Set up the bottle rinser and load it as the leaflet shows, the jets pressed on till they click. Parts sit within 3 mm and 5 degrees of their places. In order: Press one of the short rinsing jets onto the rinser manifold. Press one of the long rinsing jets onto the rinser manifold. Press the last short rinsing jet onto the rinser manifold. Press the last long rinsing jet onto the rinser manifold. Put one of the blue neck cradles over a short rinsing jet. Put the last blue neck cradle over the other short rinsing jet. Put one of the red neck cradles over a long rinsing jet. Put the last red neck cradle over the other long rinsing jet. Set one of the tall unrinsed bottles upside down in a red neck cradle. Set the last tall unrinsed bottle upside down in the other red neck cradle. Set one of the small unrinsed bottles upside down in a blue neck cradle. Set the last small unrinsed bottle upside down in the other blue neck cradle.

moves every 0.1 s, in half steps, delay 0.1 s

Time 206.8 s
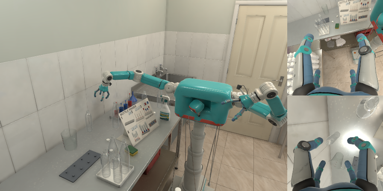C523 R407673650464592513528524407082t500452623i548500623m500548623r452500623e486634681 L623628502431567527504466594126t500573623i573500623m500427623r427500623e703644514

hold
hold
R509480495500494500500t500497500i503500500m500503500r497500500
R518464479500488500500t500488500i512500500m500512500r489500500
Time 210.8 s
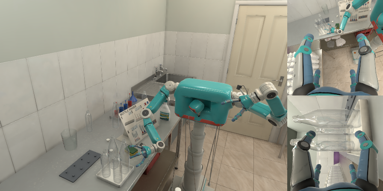C523 R486734530414502449537571440123t500432623i569500623m500568623r432500623e509698615 L623628502431567527504466594126t500573623i573500623m500427623r427500623e703644514

R463496480
R449496471
R446498470
R448496473
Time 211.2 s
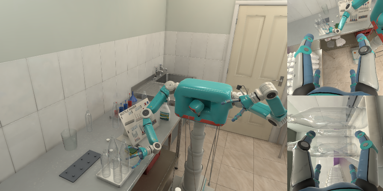C523 R478734525414502449537571440123t500432623i569500623m500568623r432500623e509697613 L623628502431567527504466594126t500573623i573500623m500427623r427500623e703644514

R459496478
R479496489
hold
R499496502
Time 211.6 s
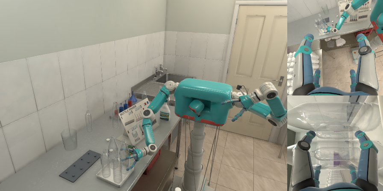C523 R470734521414502449537571440123t500432623i569500623m500568623r432500623e511695609 L623628502431567527504466594126t500573623i573500623m500427623r427500623e703644514

hold
Rt500505500i495500500m500496500r504500500
Rt500506500m500495500
Ri495500500m500495500r504500500
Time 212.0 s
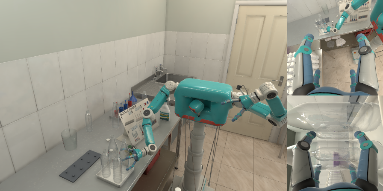C523 R470734521414502449537571440121t500433623i567500623m500567623r433500623e511695609 L623628502431567527504466594126t500573623i573500623m500427623r427500623e703644514

Ri495500500m500495500r504500500
Rt500501500i495500500m500495500r504500500
Rt500502500i495500500m500495500r504500500
Rt500503500i495500500m500495500r504500500
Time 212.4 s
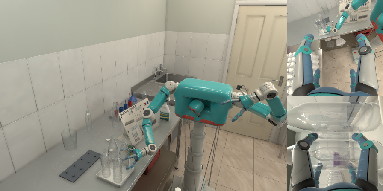C523 R470734521414502449537571440108t500438623i560500623m500560623r439500624e511695609 L623628502431567527504466594126t500573623i573500623m500427623r427500623e703644514

Rt500503500i495500500m500495500r504500500
Rt500503500i499500500m500499500r504500500
Rt500503500m500501500r504500500
Rt500503500r504500500
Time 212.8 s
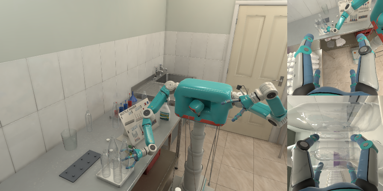C523 R470734521414502449537571440102t500442624i557500623m500557623r443500623e511695609 L623628502431567527504466594126t500573623i573500623m500427623r427500623e703644514

Rt500501500i496500500m500496500r502500500
Rt500504501i490500501m500490501r508500501
Rt500508501i484500501m500485501r514500501
R502494501t500509500i484500500m500485500r515500500
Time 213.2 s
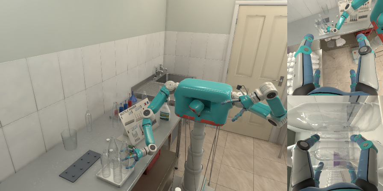C523 R470734521414502449537571440099t500443624i556500623m500556623r445500624e511695609 L623628502431567527504466594126t500573623i573500623m500427623r427500623e703644514

R502484501t500509500m500486500
R502468501i485500500
R499450502
R499432502e464466508
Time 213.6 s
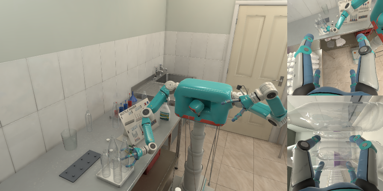C523 R471730521414502449537571440095t500446624i554500623m500554623r447500624e509694610 L623628502431567527504466594126t500573623i573500623m500427623r427500623e703644514

R499412502
R502396501
R502388501
R501386503
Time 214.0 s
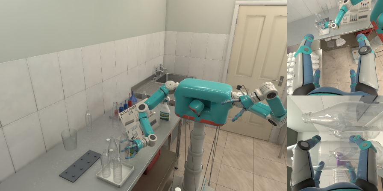C523 R470714521414502449537571440094t500446624i553500623m500554623r447500624e501685612 L623628502431567527504466594126t500573623i573500623m500427623r427500623e703644514

R499384502
R500384500499500502500e472442503
R500384500
R501384503
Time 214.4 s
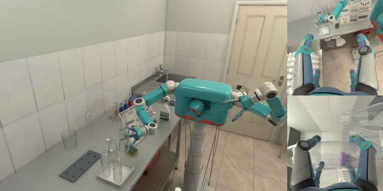C523 R470687520414501449536571440094t500446624i553500623m500554623r447500624e494674614 L623628502431567527504466594126t500573623i573500623m500427623r427500623e703644514

R501386503
R501390503
R500406500
R500424500i487499500r512499500
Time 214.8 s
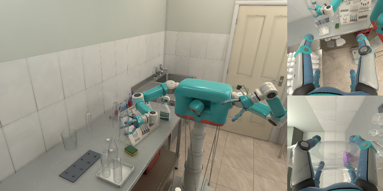C523 R470664520414500449536571440094t500446624i553500623m500554623r447500623e490663614 L623628502431567527504466594126t500573623i573500623m500427623r427500623e703644514

R501456503i487499500r512499500
R501482503i487499500r512499500
Ri487499500r512499500
Ri487498500r512498500
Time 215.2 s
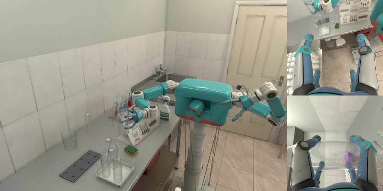C523 R470656520414500449536571440094t500446624i553500623m500554623r447500624e490659614 L623628502431567527504466594126t500573623i573500623m500427623r427500623e703644514

Ri487498500r512498500
Ri487498500m501488500r512498500
Ri487498500m501488500r512498500
R500498504i487498500m501488500r512498500
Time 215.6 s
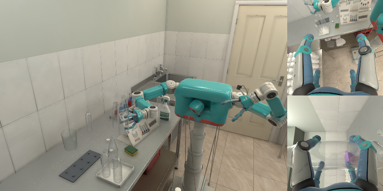C523 R470656520414500449536571440094t500446624i553500623m500554623r447500624e490659614 L623628502431567527504466594126t500573623i573500623m500427623r427500623e703644514

Ri487498500m501488500r512498500
Ri487498500m501488500r512498500
Ri487498500m501488500r512498500
Ri487498500m501488500r512498500
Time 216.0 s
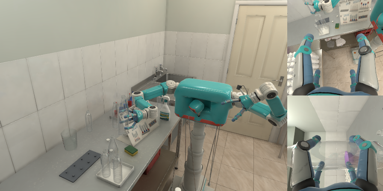C523 R470656520414500449536571440094t500446624i553500623m500554623r447500624e490659614 L623628502431567527504466594126t500573623i573500623m500427623r427500623e703644514

Ri487498500m501488500r512498500 B498500500
Ri487498500m501488500r512498500 B491500500
Ri487498500m501488500r512498500 B482500499
Ri487498500m501488500r512498500 B472500502
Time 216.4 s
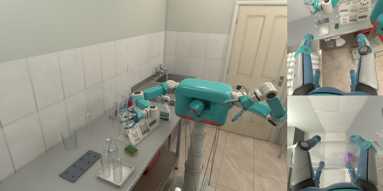C523 R470657523413500450535571440094t500446624i553500623m500554623r447500624e491659616 L623628503431567528505465594126t500573623i573500623m500427623r427500623e703644515

Ri487498500m501488500r512497500 B462499505
Ri487497500m501488500r511497500 B454499506
Ri487497500m501488500r511497500 B446498505
Ri487497500m501488500r511497500 B440498505
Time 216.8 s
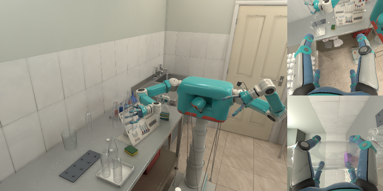C523 R478656540413500450535571439094t500446624i553500623m500554623r447500624e498659631 L631628519431567528505465594126t500573623i573500623m500427623r427500623e710644528

Ri487497500m501488500r512497500 B436498503
Ri487497500m501488500r511497500 B432498502
Ri487497500m501488500r511497500 B430498502
Ri487497500m501488500r511497500 B430498501
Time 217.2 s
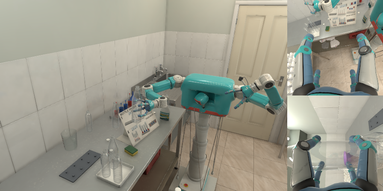C523 R492656564413500450535571439094t500446624i553500623m500554623r447500624e510659654 L644628544431567528504465594126t500573623i573500623m500427623r427500623e723644552

Ri487497500m501488500r511497500 B432498499
R500498500i486497500m501488500r511497500 B435499498
Ri486497500m501488500r511497500 B441499497
Ri486497500m501488500r511497500 B446499497
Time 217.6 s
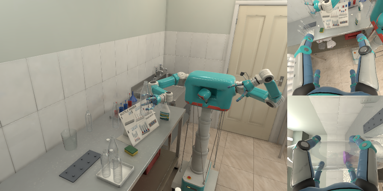C523 R505656589414500450535571439094t500446624i553500623m500554623r447500624e523659680 L658627570431567527504466594126t500573623i573500623m500427623r427500623e736644579

Ri487497500m501488500r511497500 B453499497
Ri487497500m501488500r511497500 B462499496
Ri487497500m501489500r511497500 B470499496
Ri486497500m501489500r511497500 B480499496
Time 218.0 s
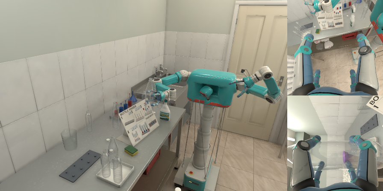C523 R514656606414500450535571439094t500446624i553500623m500554623r447500624e533659697 L666627587431567527504466594126t500573623i573500623m500427623r427500623e745644597

Ri486497500m501489500r511497500 B491499496
Ri486497500m501489500r511497500
Ri487497500m501489500r511497500
Ri487497500m501489500r511497500
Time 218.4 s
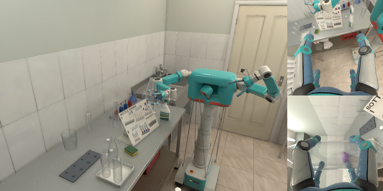C523 R514657609413500450535571439094t500446624i553500623m500554623r447500624e535659703 L666628589431567528505465594126t500573623i573500623m500427623r427500623e747644601

Ri486497500m501489500r511497500
Ri486497500m501489500r511497500
Ri486497500m501489500r511497500
Rt500508500i486497500m501489500r511497500
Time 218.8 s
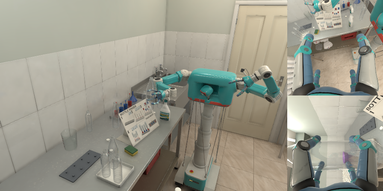C523 R514656610413500450535571439094t500446624i553500623m500554623r447500623e535659703 L667628590431567528505466594126t500573623i573500623m500427623r427500623e747644601

Ri486497499m501489500r511497500
Ri486497499m501489500r511497500
R500496504i487497500m501489500r511497500 B500500500
R489498515i487497500m501489500r511497500
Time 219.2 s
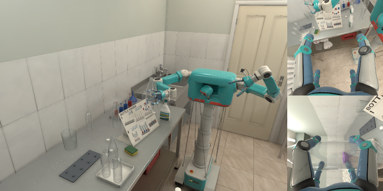C523 R514656610413500450535571439094t500447624i553500623m500554623r447500623e535659703 L667628590431567528505466594126t500573623i573500623m500427623r427500623e747644600

R475498533i487497500m501489500r512497500
R460498555507500503500i487497500m501489500r512497500
R449498570518500510500i487497500m501489500r511497500
R450498568524500515500i487497500m501489500r511497500
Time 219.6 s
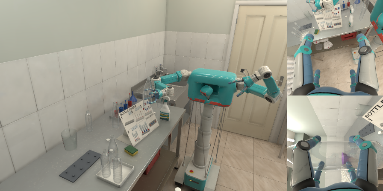C523 R508657618413501450534574442094t500447623i553500623m500554623r447500624e532658710 L667628590431567528505466594126t500573623i573500623m500427623r427500623e747644600

R456498557530500517500i487497500m501489500r511496500
R463498547533500518500i487497500m501489500r512496500
R466500544533500518500i487496500m501489500r512496500
R469498543533500518500i487496500m501489500r511496500
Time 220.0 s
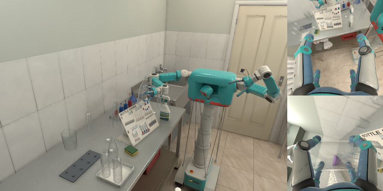C523 R500657628413501450525587458094t500447623i553500623m500554623r447500623e527653724 L667628590431567528505466594126t500573623i573500623m500427623r427500623e747644600

R471498542533500518500i487496500m501489500r511496500
R473498538533500518500i487496500m501489500r511496500
R474498537533500518500i487496500m501489500r511496500
R472498536532500518500i487496500m501489500r512496500
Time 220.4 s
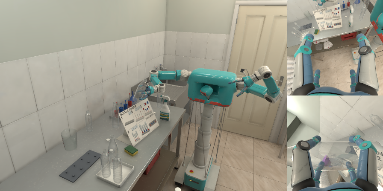C523 R493658638413501450510598485094t500447623i553500623m500554623r447500623e525648733 L667628590431567528505466594126t500573623i573500623m500427623r427500623e747644600

R472498536532498518500i487496500m501489500r512496500
R474498537533498518500i487496500m501489500r511496500
R474498537533500518500i487496500m501489500r511496500
R474498535533500518500i487496500m501489500r511496500
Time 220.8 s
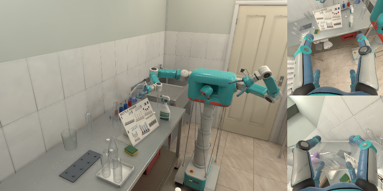C523 R487658644414502450498600506094t500447623i553500623m500554623r447500623e525643741 L667628590431567528505466594126t500573623i573500623m500427623r427500623e747644600

R474498535533500518500i487496500m501489500r511496500
R474498535531500520500i487496500m501489500r511496500
R477500534531500520500i487496500m501489500r511496500
R477500534533500518500i487496500m501489500r511496500
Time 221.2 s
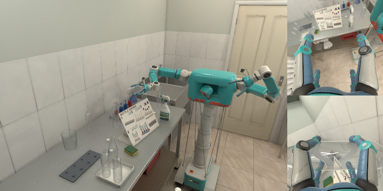C523 R482658652413502450485594530094t500447623i553500623m500554623r447500623e526640748 L667628590431567528505466594126t500573623i573500623m500427623r427500623e747644600

R474498535533500518500i487496500m501489500r511496500
R475498533532498518500i487496500m501489500r511496500
R475500533533500518500i487496500m501489500r511496500
R474500535533500518500i487496500m501490500r511496500
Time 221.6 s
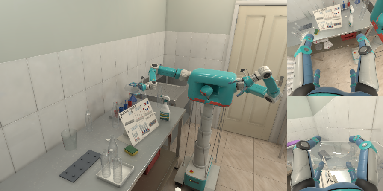C523 R476659659414502450471579554094t500447623i553500623m500554623r447500623e527636754 L667628590431567528505466594126t500573623i573500623m500427623r427500623e747644600

R474498535533500518500i487496500m501490500r511496500
R477500534533500518500i487496500m501490500r511496500
R477500534532500518500i487496500m501489500r511496500
R475500533532498518500i487496500m501489500r511496500
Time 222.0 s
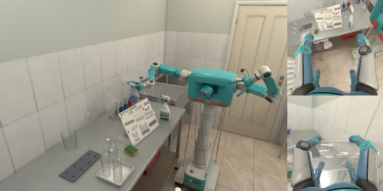C523 R470659666413502450461558571094t500447623i553500623m500554623r447500623e529634759 L667628590431567528505466594126t500573623i573500623m500427623r427500623e747644600

R475498533533498518500i487496500m501490500r511496500
R474498535533500518500i487496500m501490500r511496500
R474500535531500520500i487496500m501490500r511496500
R474500535533500520500i487496500m501490500r511496500
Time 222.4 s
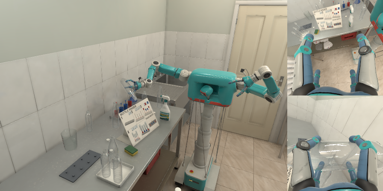C523 R465660673413503450454534582094t500447623i553500623m500554623r447500623e530632764 L667628590431567528505466594126t500573623i573500623m500427623r427500623e747644600

R477500534533500518500i487496500m501490500r511496500
R474500535532500518500i487496500m501490500r511496500
R474502535532498518500i487496500m501490500r511496500
R474502535533498518500i487496500m501490500r511496500
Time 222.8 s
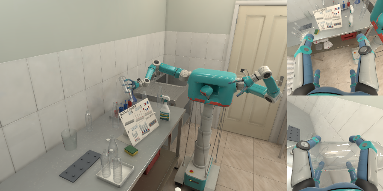C523 R459661680413503450450506586094t500447623i553500623m500554623r447500623e532630767 L667628590431567528505466594126t500573623i573500623m500427623r427500623e747644600

R474500537533500518500i487496500m501490500r511496500
R474500537533500518500i487496500m501490500r511496500
R474500537533500518500i487496500m501490500r511496500
R473502538532500518500i487496500m501490500r511496500
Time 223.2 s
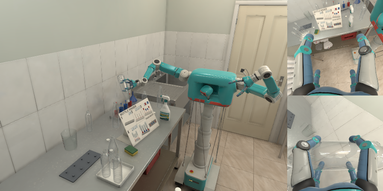C523 R454662688414503450451477584094t500447623i553500623m500554623r447500623e533629770 L667628590431567528505466594126t500573623i573500623m500427623r427500623e747644600

R470504540532500518500i487496500m501490500r511496500
R469504541533500518500i487496500m501490500r511496500
R469504543533500518500i487496500m501490500r511496500
R465504546533500518500i487496500m501490500r511496500
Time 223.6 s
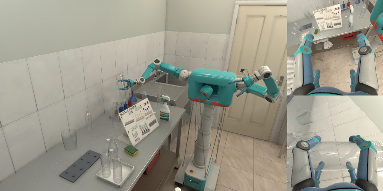C523 R447663696413504450455451575094t500447623i553500623m500554623r447500623e534628772 L667628590431567528505466594126t500573623i573500623m500427623r427500623e747644600

R461508551532500518500i487496500m501490500r511496500
R452514562526500515500i487496500m501490500r511496500
R446520571519500510500i487496500m501490500r511496500
R455526561510500507500i487496500m501490500r511496500
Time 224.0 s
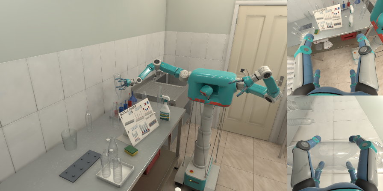C523 R438666708413504451462431562094t500447623i553500623m500554623r447500623e535629773 L667628590431567528505466594126t500573623i573500623m500427623r427500623e747644600

R469528541i487496500m501490500r511496500
R487518521i487496500m501490500r511496500
R497504507i487496500m501490500r511496500
R501496503500500500500i487496500m501490500r511496500
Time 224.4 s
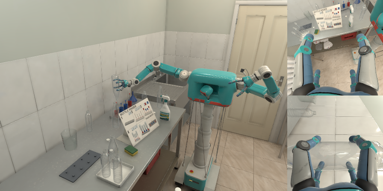C523 R432671716413504451463429560094t500447623i553500623m500554623r447500623e533632772 L667628590431567528505466594126t500573623i573500623m500427623r427500623e747644600

Ri487496500m501490500r511496500
R499498502i487496500m501490500r511496500
R494512498i487496500m501490500r511496500
R488532493499500502500i487496500m501490500r511496500
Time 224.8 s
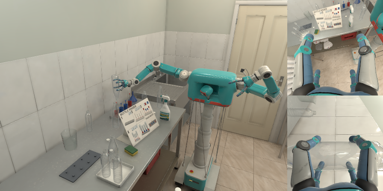C523 R432671716413504451463429560094t500447623i553500623m500554623r447500623e533632772 L667628590431567528505466594126t500573623i573500623m500427623r427500623e747644600

R490554493i487496500m501490500r511496500e481532468
R494572498i487496500m501490500r511496500
R501574498i487496500m501490500r512496500
R503580503i487496500m501490500r511496500
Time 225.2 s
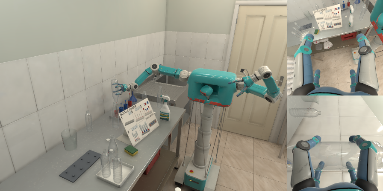C523 R430682715413504451463429560094t500447623i553500623m500554623r447500623e530638766 L667628590431567528505466594126t500573623i573500623m500427623r427500623e747644600

R501574503i487496500m501490500r511496500
R501566503i487496500m501490500r511496500
R502552501i487496500m501490500r511496500
R502538501i487496500m501490500r511496500
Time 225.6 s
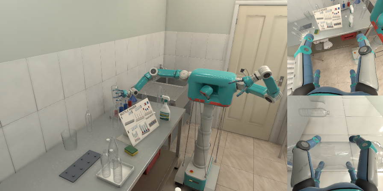C523 R430700715413504451463429560094t500447623i553500623m500554623r447500623e527648761 L667628590431567528505466594126t500573623i573500623m500427623r427500623e747644600

R501526503i487496500m501490500r512496500
R501522503i487496500m501490500r512496500
R500518500i487496500m501490500r511496500
R502516501t500508500i487496500m501490500r511496500
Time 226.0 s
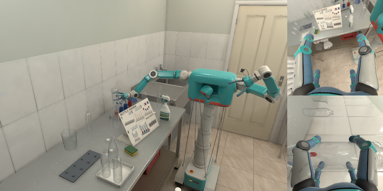C523 R430706715413504451464429560094t500447623i553500623m500554623r447500624e527654758 L667628590431567528505466594126t500573623i573500623m500427623r427500623e747644600

R501512503i487496500m501490500r511496500
R501510503i487496500r511496500
R502510501i488496500m501489501r511496500
Rt500506501i488496500m501489501r511496500
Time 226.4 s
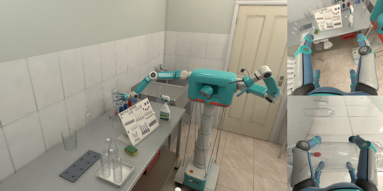C523 R430708716413503452464429561094t500447623i552500623m500555623r447500624e527657757 L667628590431567528505466594126t500573623i573500623m500427623r427500623e747644600

Ri488496500r511496500
Ri488496500m501488500r511496500
Rt500505500i490497500m500490500r510497500
Rt500502500i496499500m500496500r504499500
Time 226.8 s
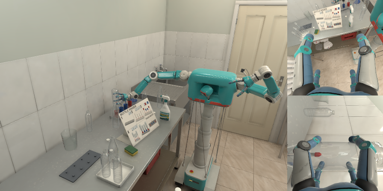C523 R430708716413503452464429561094t500447624i552500623m500554623r448500624e527657757 L667628590431567528505466594126t500573623i573500623m500427623r427500623e747644600

Rt500499500i501500500m500501500r499500500
Rt500498500i502500500m500502500r498500500
Rt500497500i503500500m500503500r497500500
Rt500496500i503500500m500503500r496500500
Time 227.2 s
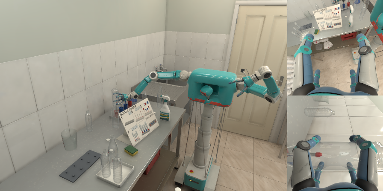C523 R430709715413503452464429560098t500445624i554500623m500557623r445500623e527657757 L667628590431567528505466594126t500573623i573500623m500427623r427500623e747644600

Rt500489499i511500500m500510500r489500500
Rt500486499i513500500m500511500r485500499
Rt500490499m500507500r490500499
Rt500497500
